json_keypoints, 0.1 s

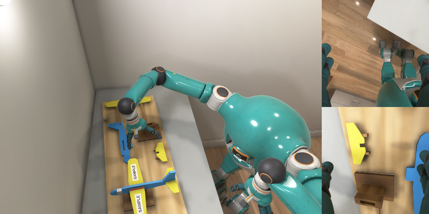R 513 -274 130, -22 15 -96, 89 -36 -26, 126, tips 0 -75 146, 12 74 147, -12 74 147. L 377 224 212, 0 -1 -100, 0 -100 1, 126, tips 0 75 145, 12 -74 147, -12 -74 147. Base. Camera 825 348 1022, -39 -60 -70, -84 54 1
{"right": {"points": [539.0, -292.1, 245.2, 447.3, -247.8, 148.5, 578.0, -300.8, 110.5], "thumb": [0.0, -74.9, 145.6], "index": [11.5, 73.7, 146.7], "middle": [-11.5, 73.7, 146.7]}, "left": {"points": [377.6, 224.9, 332.2, 377.5, 150.6, 213.0, 377.4, 296.7, 211.5], "thumb": [0.0, 75.1, 145.4], "index": [11.5, -74.0, 146.6], "middle": [-11.5, -74.0, 146.6]}, "base": [0.0, 0.0, 0.000]}

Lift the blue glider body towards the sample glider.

{"right": {"points": [544.6, -314.5, 249.8, 461.8, -278.0, 142.4, 595.7, -332.0, 120.1], "index": [11.5, 73.6, 146.8], "middle": [-11.5, 73.6, 146.8]}, "left": {"points": [377.5, 224.9, 332.2, 377.3, 150.7, 212.9, 377.2, 296.8, 211.4]}, "base": [-0.2, -0.1, 0.000]}
